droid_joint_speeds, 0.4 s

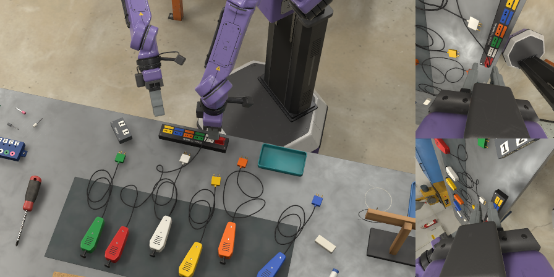R joints 79 5 87 77 68 42 -101, 530 210 94, 23 70 -68, -17 -65 -74, 17. L joints 151 0 -18 117 26 -41 -55, 431 352 109, 0 0 -100, -61 -79 0, 31. Torso joints 767. Camera 908 1184 1755, -24 -43 -87, -86 51 -2

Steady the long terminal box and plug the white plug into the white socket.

[-0.11, 0.29, 0.22, 0.34, 0.12, -0.43, -0.17, 0.78, -0.58, -0.22, -0.15, -0.68, 0.59, -0.34, 1.40, 0.53, 0.003]
